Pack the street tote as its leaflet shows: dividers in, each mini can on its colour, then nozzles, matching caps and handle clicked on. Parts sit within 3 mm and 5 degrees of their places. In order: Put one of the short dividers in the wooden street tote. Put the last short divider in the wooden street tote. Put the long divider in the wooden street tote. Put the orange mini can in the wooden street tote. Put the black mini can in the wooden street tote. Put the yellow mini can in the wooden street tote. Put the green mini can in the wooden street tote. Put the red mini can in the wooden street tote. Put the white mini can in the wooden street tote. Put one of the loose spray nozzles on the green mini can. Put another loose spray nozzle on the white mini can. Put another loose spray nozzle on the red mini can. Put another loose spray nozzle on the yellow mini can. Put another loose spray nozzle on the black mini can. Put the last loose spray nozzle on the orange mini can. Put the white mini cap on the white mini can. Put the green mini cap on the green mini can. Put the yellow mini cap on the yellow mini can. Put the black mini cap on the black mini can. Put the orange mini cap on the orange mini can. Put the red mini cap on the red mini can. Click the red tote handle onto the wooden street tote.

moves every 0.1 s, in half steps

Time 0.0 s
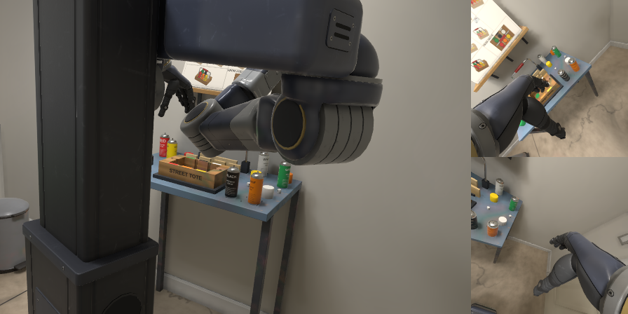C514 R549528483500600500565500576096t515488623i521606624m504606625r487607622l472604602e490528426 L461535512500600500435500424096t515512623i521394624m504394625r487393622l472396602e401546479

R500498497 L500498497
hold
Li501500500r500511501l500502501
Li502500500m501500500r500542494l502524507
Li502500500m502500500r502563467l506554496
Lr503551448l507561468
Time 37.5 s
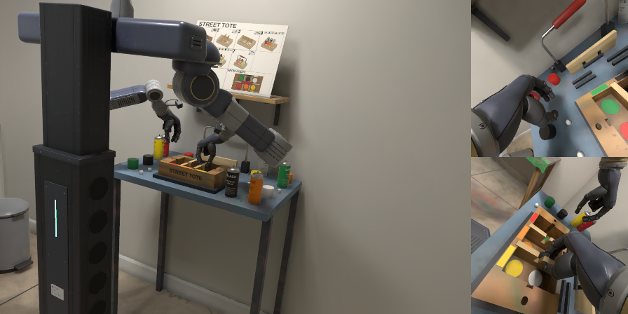C514 R479595589499600501411499545008t515536624i525558626m507559625r490543555l478542551e533553509 L439581622500600500457500410026t515474624i524433625m507433626r490459566l479460560e353554587

Rt500498500i500502500m499502500
R499502499499500501500t500497500i500503500m500503500 L503500497
Rt500496500i500504500m500504500 L524504499
Rt500491500i500508500m500508500r500498504l500498504 L550508500
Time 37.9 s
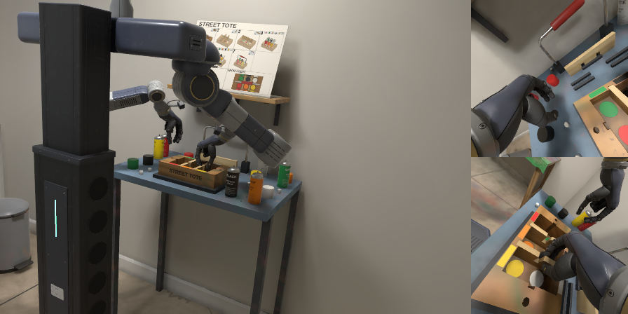C514 R479596589498600500411498545014t515533624i525561626m506562625r490543555l478542551e533554509 L441581622500600500457500410026t515474624i524433625m507433626r490459566l479460560e355554588

R501496499m500506500l500499503 L574510500e565488532
R503488497t500495500i499505500r500498507l501498506 L590512503e581484534
R503468494501502499500r500500504l500499503e510482502 L599512509e590484528
R506452489501506499500t500497500i499503500m500503500r500500502l500500503e517476495 L600510513e594482521
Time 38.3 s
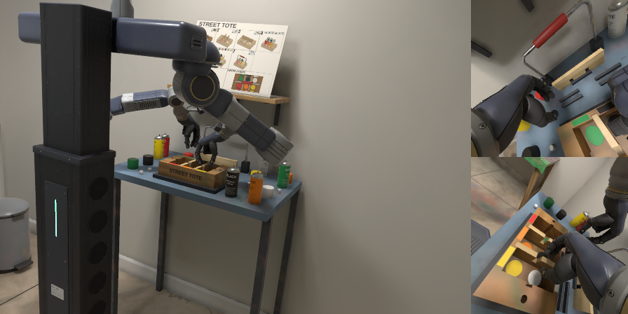C514 R480591589499600501411499546028t515525624i524569626m506568625r490541562l478540556e534552509 L463584624500600499457499410026t515474624i524433625m507433626r490459566l479460560e372551595

R528448468500516500500t500489500i500511500m500511500r500500502l500500502 L598508517e594478516
R551450446500526500500t500484500i500515500m500516500 L598506520e592474510
R563456433500532500500r500500502 L596506520
R566460430500534500500r500500502l501500501 L589508518
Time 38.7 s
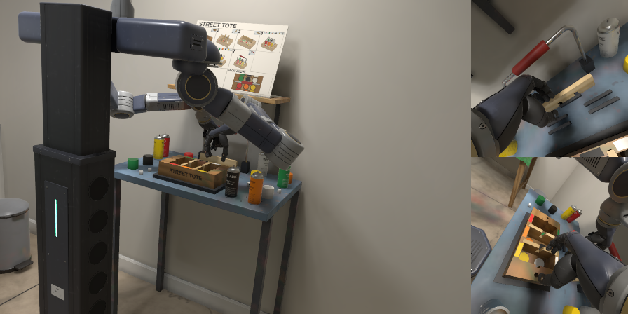C514 R491581577499600501422498563058t515511624i524583626m506584625r490541564l478540558e539550495 L484586629500600499457499410026t515474624i524433625m507433626r490459566l479460560e392546597

R566466430499536499500 L560518515
R565472429497536500500r500499501e497498404 L531526509
R563478427497534500500r500499501l500499501e489498403 L508518506
R565484426499534499500e478502403
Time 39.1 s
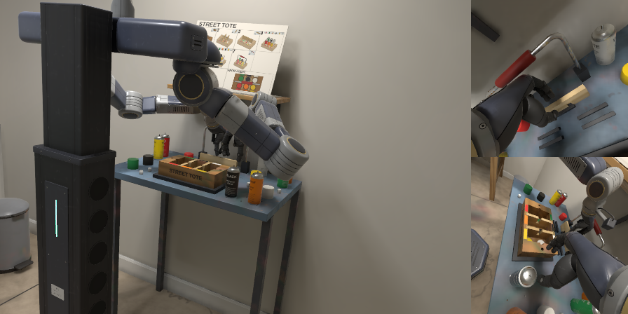C514 R507575561499600501442499582060t515509624i524584626m506585625r490540566l479539559e538551473 L491591630500600500457500410026t515474624i524433625m507433626r490459566l479460560e401545595

R565490426499536499500e466506406 L497500500
R565496423499534499500e458508411
R563498424499534499500e452506419
R560500430499532499500
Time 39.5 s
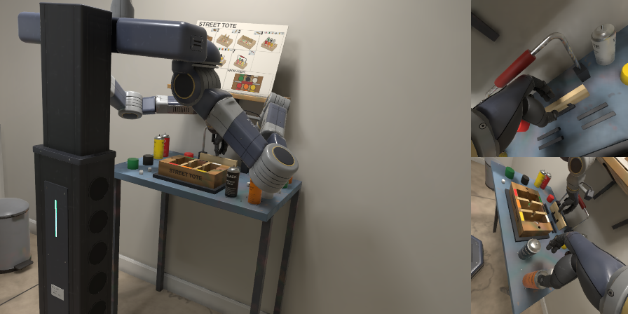C514 R521575545500600501466499594060t515509624i524584626m506585625r490540566l478539560e528553452 L492591630500600500457500410026t515474624i524433625m507433626r490459566l479460560e401545595

R541512450499522499500
R521524472497512500500
R509518489
hold
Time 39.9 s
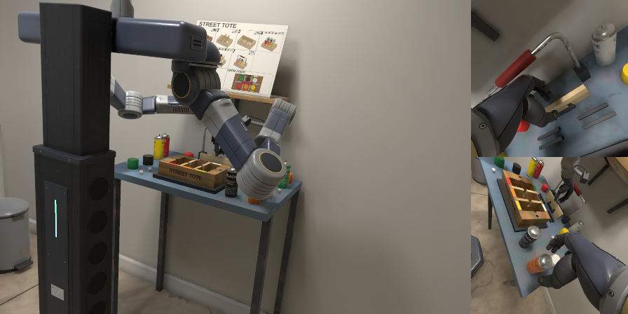C514 R526578539500600500474500597060t515509624i524584626m506585625r490540566l478539560e520555445 L491591631500600500457500410026t515474624i524433625m507433626r490459566l479460560e401545595

hold
R496498498501500499500
hold
hold
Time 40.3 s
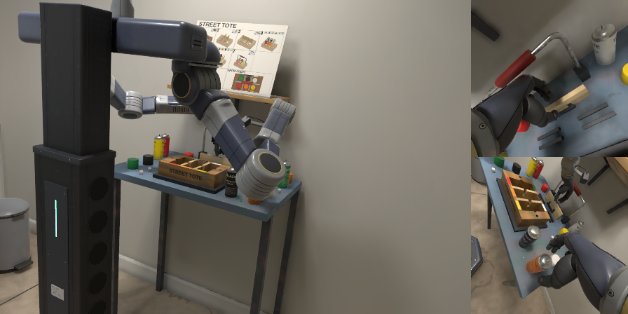C514 R526578539500600500474500597060t515509624i524584626m506585625r490540566l478539560e520555445 L491591630500600500457500410026t515474624i524433625m507433626r490459566l479460560e401545595

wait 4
R497498500 L497496500
hold
hold
hold
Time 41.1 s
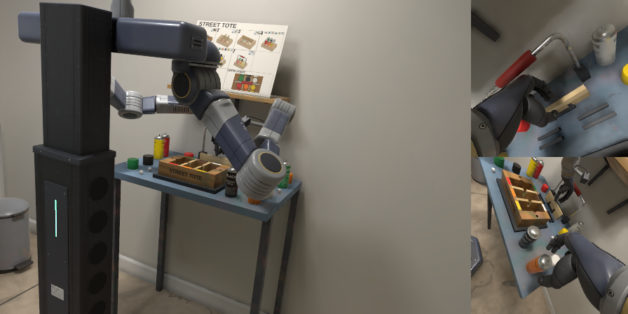C514 R526578539500600500474500597060t515509624i524584626m506585625r490540566l478539560e520555445 L491590631500600500457500410026t515474624i524433625m507433626r490459566l479460560e401545595

L494512505
L491526511t500496500i500504500m500505500
L494530508i500505500m500506500
L497526503t500496500i500505500m500506500
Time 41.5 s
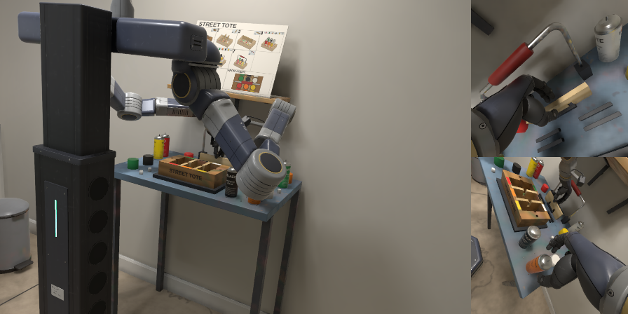C514 R526578539500600500474500597060t515509624i524584626m506585625r490540566l478539560e520555445 L491595632500600500457500410020t515471624i524436625m507436626r490459566l479460560e401546595

L497514500t500496500i500505500m500506499
Lt500496500i500505500m500506499
Lt500496500i500505500m500506500
Lt500496500i500505500m500505500
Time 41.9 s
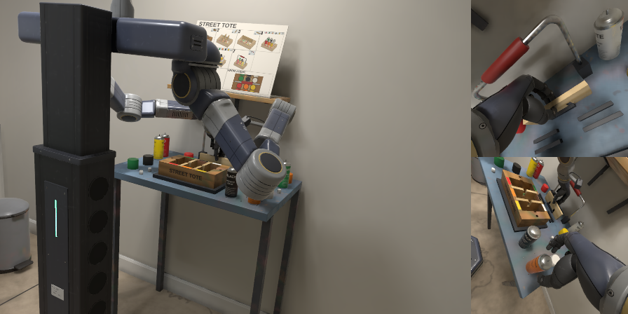C514 R526578539500600500474500597060t515509624i524584626m506585625r490540566l478539560e520555445 L491597632500600500457500410010t515468624i524442625m507443625r490459566l479460560e401547594

Lt500501500i500505500m500499500
hold
Lt501488496i499504498m499506497r500500499l500500499
L497498500t502477492i498507496m499511495r500500497l500500497
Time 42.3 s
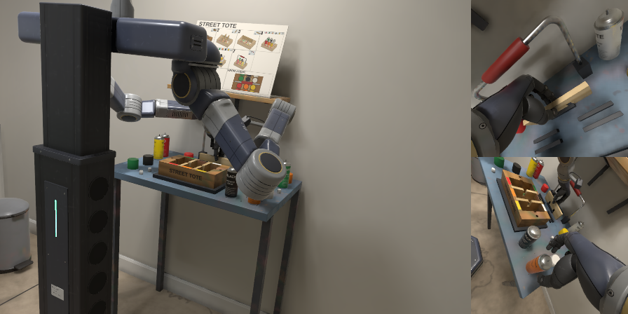C514 R526578539500600500474500597060t515509624i524584626m506585625r490540566l478539560e520555445 L491597633500600500457500410009t515468625i524445626m507443625r490459566l479460559e401547594

L497484497t503471489i497511495m499514494
L496464496t503474490r500500497e498482510
L488450478i498512495r500500497l501500498
L477444455l501499498
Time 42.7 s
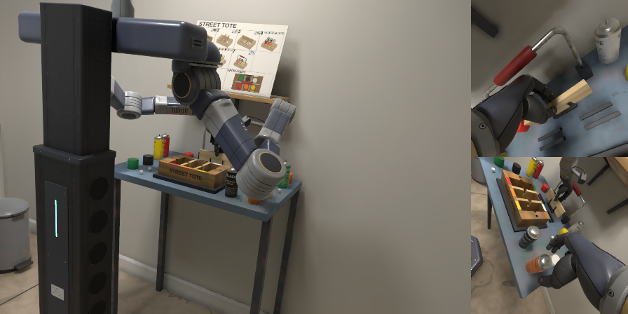C514 R526578539500600500474500597060t515509624i524584626m506585625r490540566l478539560e520555445 L490591631500600500457500410006t515466624i523444625m507444625r490460562l479460556e399545596

L468450434r500500497l500500498
L460458422r500500497l500500498e472504505
L457462417e476504503
L459460415m498514493r500499497l500499498e484506501
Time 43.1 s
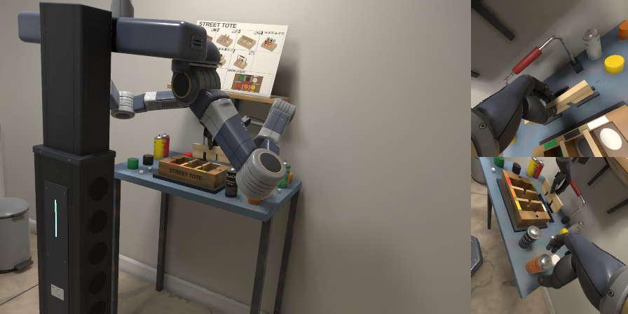C514 R526578539500600500474500597060t515509624i524584626m506585625r490540566l478539560e520555445 L482581615501600500457501410006t515466624i524444625m508444626r491460559l479460554e393546597

L459462415e492504500
L459464415e496502498
L459474415r499499499l500499499e502506496
L460488419e504512493
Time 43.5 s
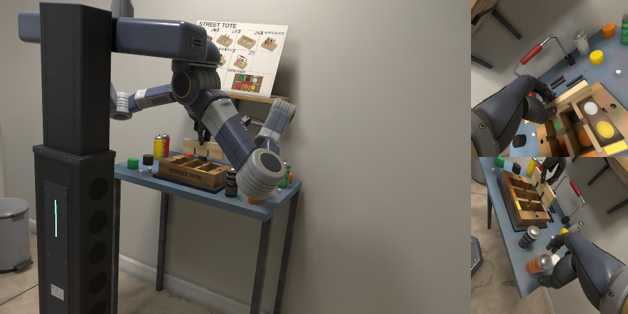C514 R526578539500600500474500597060t515509624i524584626m506585625r490540566l478539560e520555445 L474573596501600500457501410006t515466624i524445625m508444626r490459557l479459552e391548596

L474510443e500516492
L485526470r500498499l500500499
L493520487
R497500500 L496506496
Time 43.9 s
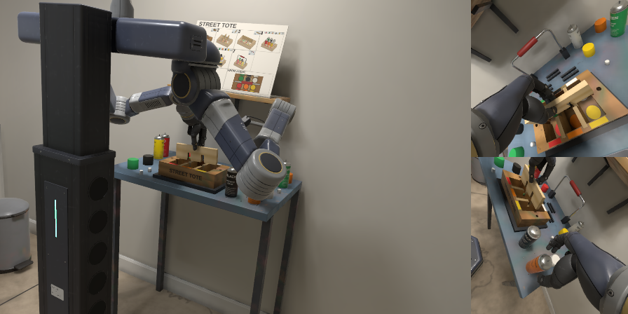C514 R526578539500600500474500597060t515509624i524584626m506585625r490540566l478539560e520555445 L470577588500600500457500410006t515466624i524445625m508444626r490457556l478458551e390551595

hold
hold
L499498499
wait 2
L500504500503498506500t503475490i497511496m497515492
